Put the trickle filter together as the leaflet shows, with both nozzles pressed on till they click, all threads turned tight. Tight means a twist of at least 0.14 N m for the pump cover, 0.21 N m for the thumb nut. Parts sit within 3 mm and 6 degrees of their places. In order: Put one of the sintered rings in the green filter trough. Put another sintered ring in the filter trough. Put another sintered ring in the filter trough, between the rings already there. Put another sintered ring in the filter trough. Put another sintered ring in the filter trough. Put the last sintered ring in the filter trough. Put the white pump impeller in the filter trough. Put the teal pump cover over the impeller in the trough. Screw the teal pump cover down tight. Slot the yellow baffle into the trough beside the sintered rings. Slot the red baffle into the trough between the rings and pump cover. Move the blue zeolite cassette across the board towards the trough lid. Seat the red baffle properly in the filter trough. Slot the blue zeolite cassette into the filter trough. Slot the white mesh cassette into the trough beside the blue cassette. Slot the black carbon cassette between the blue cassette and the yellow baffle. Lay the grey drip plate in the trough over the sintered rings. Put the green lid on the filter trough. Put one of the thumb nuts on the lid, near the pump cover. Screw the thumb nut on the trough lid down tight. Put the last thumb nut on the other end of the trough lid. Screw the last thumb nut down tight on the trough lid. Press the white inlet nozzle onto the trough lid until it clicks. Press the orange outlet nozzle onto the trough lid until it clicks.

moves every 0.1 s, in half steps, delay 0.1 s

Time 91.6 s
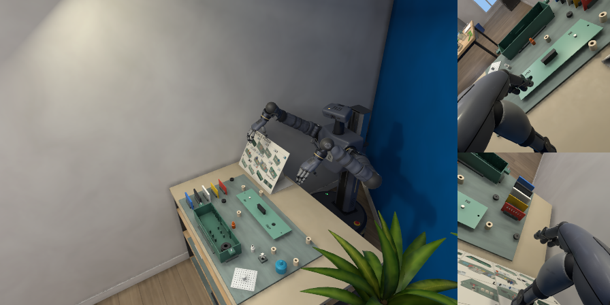C532 R528730646500600500406500466096t515488623i521606624m504606625r487607622l472604602e576726718 L586748559500600500594500533096t515512623i521394624m504394625r487393622l472396602e669747542

hold
R500498500 L500496500
R500490500e500490500 L500490500e500490500
R500480500e500480500 L500480500e500480500
R502470501e499470502 L502472501e501472498
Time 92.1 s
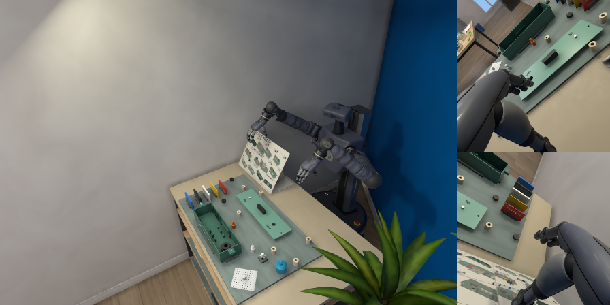C532 R528729646500600500406500466096t515488623i521606624m504606625r487607622l472604602e576725718 L586747559500600500594500533096t515512623i521394624m504394625r487393622l472396602e669746542

R502462501e499464502 L502464501e501464498
R500454500e500456500 L500456500e500456500
R500448500e502452497 L500448500e499450502
R500444500e505450494 L500444500e496450502
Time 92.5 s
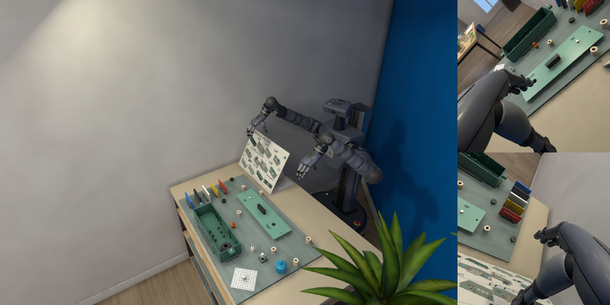C532 R528720646500600500406500466096t515488623i521606624m504606625r487607622l472604602e576717717 L586738559500600500594500533096t515512623i521394624m504394625r487393622l472396602e669739542

R502450501e502454497 L502450501e497454500
R502456501e502456501 L502456501e500456500
R499460502e500458503 L500458500e500458500
R499456502e500458500 L500456500e499458502
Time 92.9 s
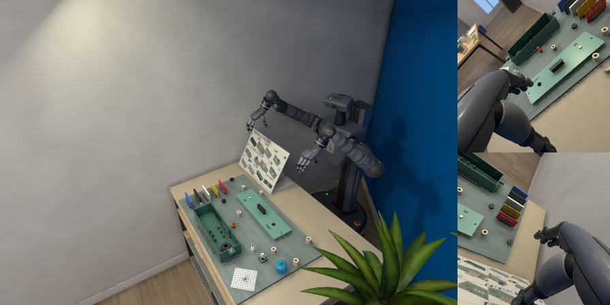C532 R528708646500600500406500466096t515488623i521606624m504606625r487607622l472604602e576705717 L586727559500600500594500533096t515512623i521394624m504394625r487393622l472396602e669726542

R500458500e500460500 L499458502e500458500
R500462500e499460502 L499462502e500460500
R500460500e500460500 L500460500e500460500
R500460500e500460500 L500458500e500460500
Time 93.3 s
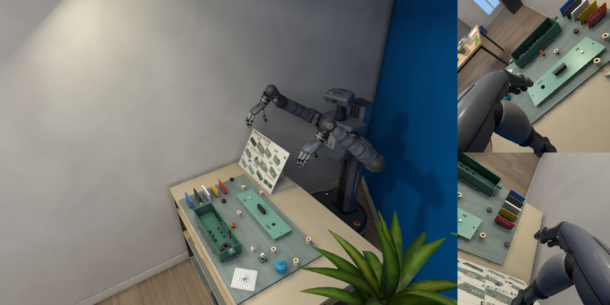C532 R528700647500600500406500466096t515488623i521606624m504606625r487607622l472604602e576696717 L586718559500600500594500533096t515512623i521394624m504394625r487393622l472396602e668718542

R500460500e499460502 L500460500e500460500
R500458500e499458502 L502458501e501458498
R500456500e499456502 L502456501e503456500
R502454501e500454500 L500454500e500454500
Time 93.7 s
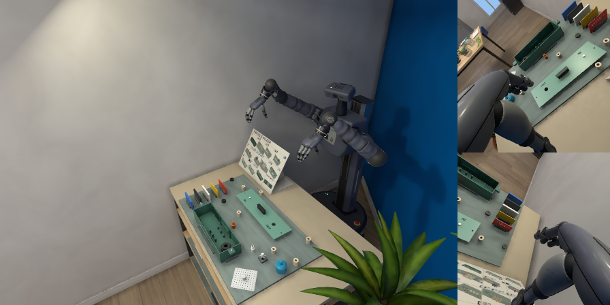C532 R528692646500600500406500466096t515488623i521606624m504606625r487607622l472604602e576689717 L586710559500600500594500533096t515512623i521394624m504394625r487393622l472396602e668711542

R502454501e500456500 L500454500e500456500
R500456500e500456500 L500458500e500456500
R500458500e500456500 L500458500e500456500
R500458500e500458500 L500458500e500458500
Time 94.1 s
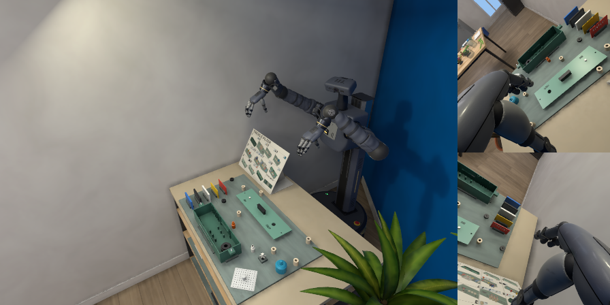C532 R528681646500600500406500466096t515488623i521606624m504606625r487607622l472604602e576677717 L586699559500600500594500533096t515512623i521394624m504394625r487393622l472396602e669699542

R500456500e500458500 L502456501e500458500
R500456500e500456500 L502456501e500456500
R502458501e499456502 L500458500e500456500
R502462501e496460505 L500462500e503460500
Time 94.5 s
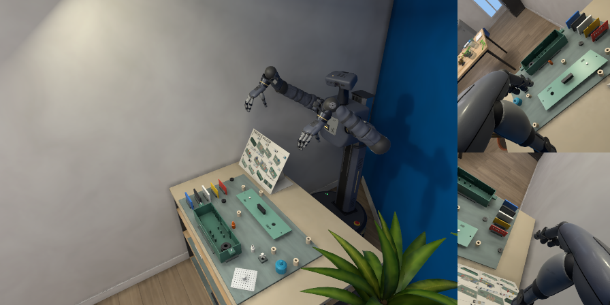C532 R528672646500600500406500466096t515488623i521606624m504606625r487607622l472604602e576668717 L586690559500600500594500533096t515512623i521394624m504394625r487393622l472396602e669690542

R499470502e495466506 L500470500e504464498
R499480502e496476505 L500480500e504476498
R500492500 L500492500
hold
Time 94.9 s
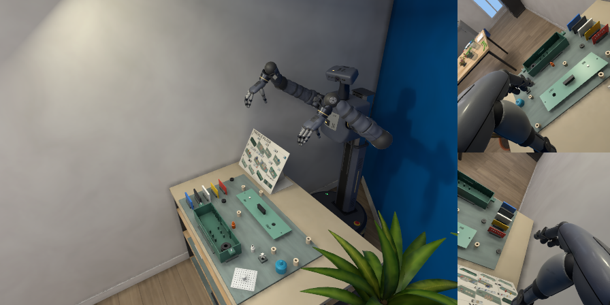C532 R528667647500600500406500467096t515488623i521606624m504606625r487607622l472604602e575663718 L586686559500600500594500533096t515512623i521394624m504394625r487393622l472396602e669684542

hold
hold
hold
R522476492502498504500
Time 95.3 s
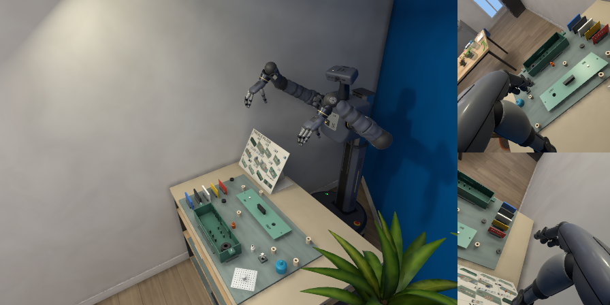C532 R528668646500600500406500466096t515488623i521606624m504606625r487607622l472604602e575663718 L586686559500600500594500533096t515512623i521394624m504394625r487393622l472396602e669685542

R546452483503494510500
R576422478502490514500
R596402478501486518500
R608392485498484522500e550440498
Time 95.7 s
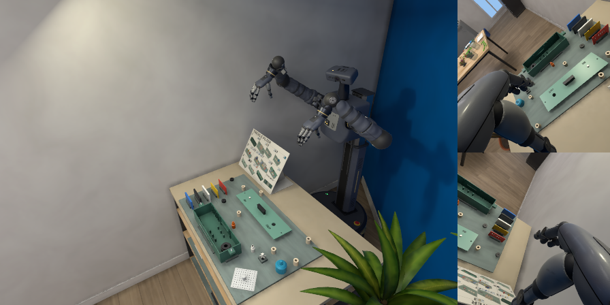C532 R539656643493600501408494462096t515488623i521606624m504606625r487607622l472604602e579658716 L586686559500600500594500533096t515512623i521394624m504394625r487393622l472396602e669685542

R609392494496482522500e557434512
R610396505496480522500e561436522
R613402512494480523500e558446523
R617408516494480523500e556456523
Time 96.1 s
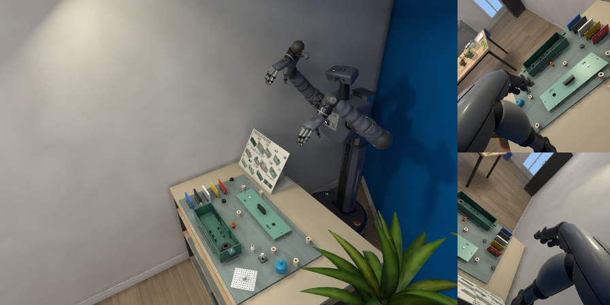C532 R565631642474596495418475448096t515488623i521606624m504606625r487607622l472604602e594642719 L586686559500600500594500533096t515512623i521394624m504394625r487393622l472396602e669684542

R619412520494480523500e553460523
R624418523493478525500e553464526 L500498500
R626424530493478525500e553468529
R630432535495478526500e555470530
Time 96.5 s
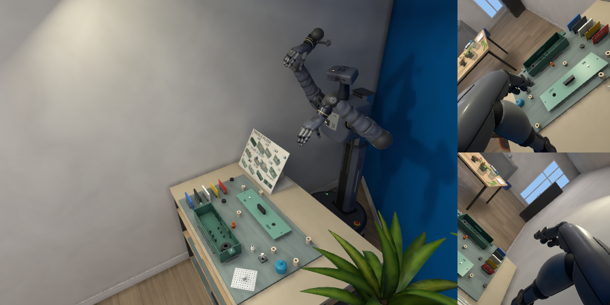C532 R587615646459590487431460439096t515488623i521606624m504606625r487607622l472604602e603636723 L586686559500600500594500533096t515512623i521394624m504394625r487393622l472396602e669684542

R634440539495478526500e555472530
R636450543495478529500e555476533
R632460542496480528500e554480532
R608472537497484523500
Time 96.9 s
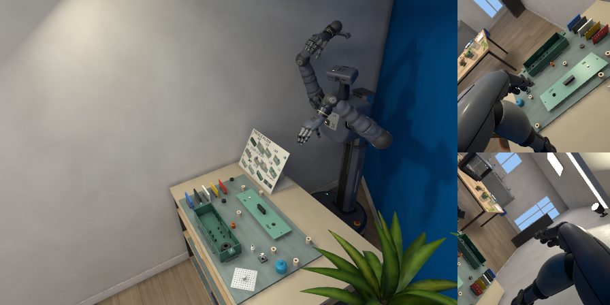C532 R615602654444579476452445432096t515488623i521606624m504606625r487607622l472604602e614630729 L586685559500600500594500533096t515512623i521394624m504394625r487393622l472396602e669684542

R579482529499488517500
R539492515e512498501
R509498505499498502500
hold
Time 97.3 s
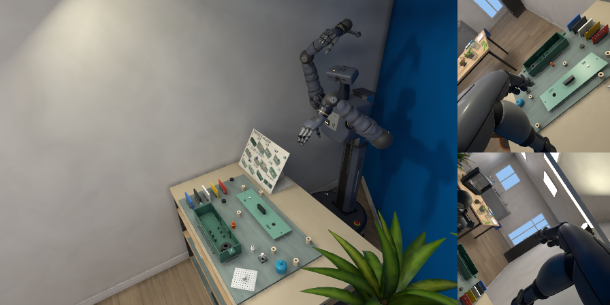C532 R629599659438573471463440429096t515488623i521606624m504606625r487607622l472604602e621628732 L586685559500600500594500533096t515512623i521394624m504394625r487393622l472396602e669684542

hold
hold
L500492500499500502500
L495480496497498508500
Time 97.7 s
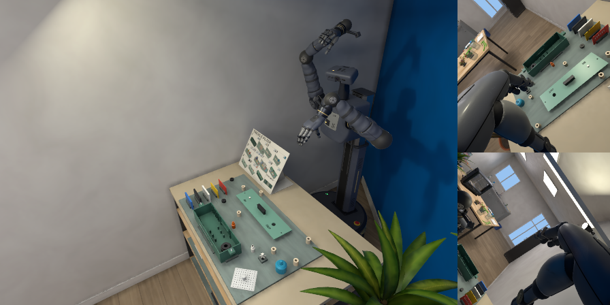C532 R629599659438573470463440429096t515488623i521606624m504606625r487607622l472604602e621628733 L586685559500600500594500533096t515512623i521394624m504394625r487393622l472396602e669684542

L488462493495498513500
L483440489491496518500e482490506
L483416486487494526500e475488509
L484398482487492533500e473490509
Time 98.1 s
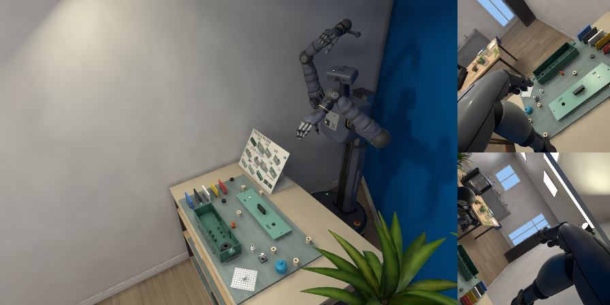C532 R629599658438573470463440429096t515488623i521606624m504606625r487607622l472604602e621628733 L583675557489599495593512535096t515512623i521394624m504394625r487393622l472396602e667683542

L488382480488490539500e470486512
L494370475488488541500e468482515
L503360470488486544500e466480517
L514356465493482545500e462480519
